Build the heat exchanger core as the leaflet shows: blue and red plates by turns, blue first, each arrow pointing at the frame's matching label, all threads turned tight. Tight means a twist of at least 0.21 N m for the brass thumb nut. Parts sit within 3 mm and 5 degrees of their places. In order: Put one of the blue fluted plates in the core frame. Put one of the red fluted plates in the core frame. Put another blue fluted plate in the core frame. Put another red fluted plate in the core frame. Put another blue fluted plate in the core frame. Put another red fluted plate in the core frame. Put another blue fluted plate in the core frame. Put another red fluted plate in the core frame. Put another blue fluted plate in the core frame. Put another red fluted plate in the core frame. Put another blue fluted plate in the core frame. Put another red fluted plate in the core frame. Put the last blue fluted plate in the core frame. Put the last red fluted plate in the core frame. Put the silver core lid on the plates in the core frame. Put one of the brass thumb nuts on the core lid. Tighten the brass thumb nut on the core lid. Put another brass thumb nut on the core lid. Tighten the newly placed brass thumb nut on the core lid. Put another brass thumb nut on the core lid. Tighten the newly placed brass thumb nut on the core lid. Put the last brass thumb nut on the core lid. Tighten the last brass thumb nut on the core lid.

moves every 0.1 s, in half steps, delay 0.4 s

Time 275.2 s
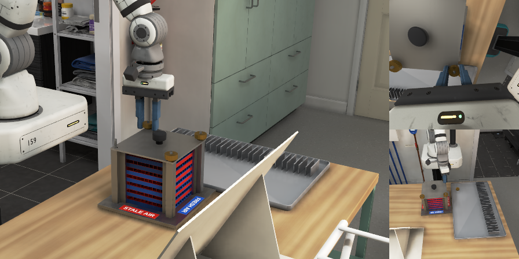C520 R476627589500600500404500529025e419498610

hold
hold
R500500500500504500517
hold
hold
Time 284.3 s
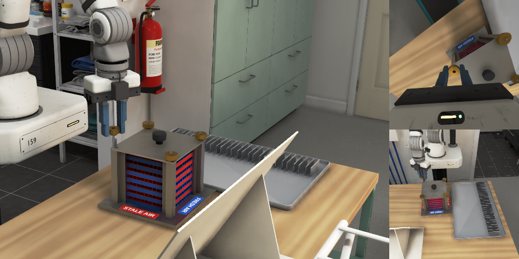C520 R460620559501600500583500556027e409496602

R500508500
R500510500
R500510500
R500510500
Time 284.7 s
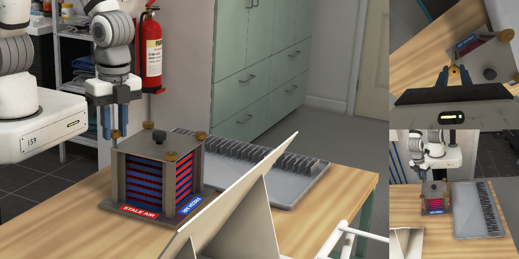C520 R460621558501600500583500556027e410497601

R500508502
R498510502
R500510500
R500508500
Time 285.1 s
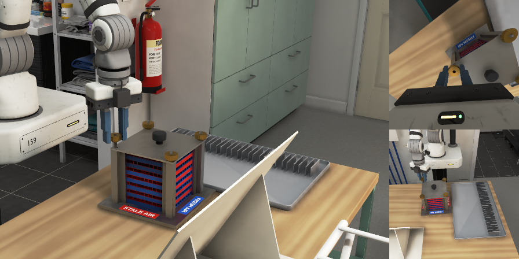C520 R460623558501600500583500556027e411497600

R498504500
R498504500
hold
hold
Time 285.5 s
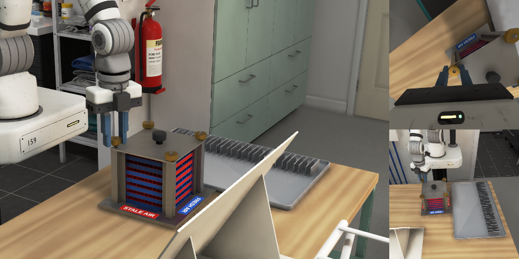C520 R460625558501600500583500556027e412498599

R500500500
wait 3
R500500500500548500504
R498502500500594500500
R498502500500616500500
R498502500500616500500
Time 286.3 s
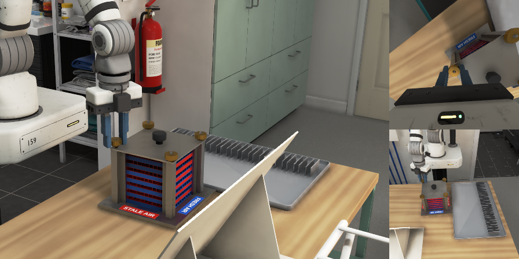C520 R460625558501600500583500556027e412498599

R498502500500616500500
R498502500500616500500
R498502500500618500500
R498502500502618500500
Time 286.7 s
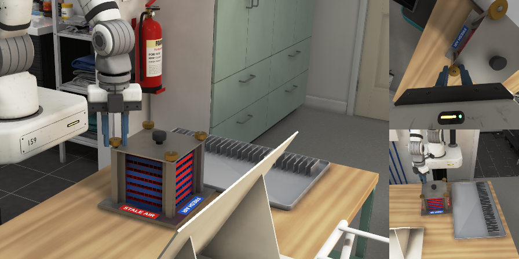C520 R461625559501600499600499497027e412498599

R498502500502618500500
R496502499500618500500
R496502499500616500500
R496502501502616500500
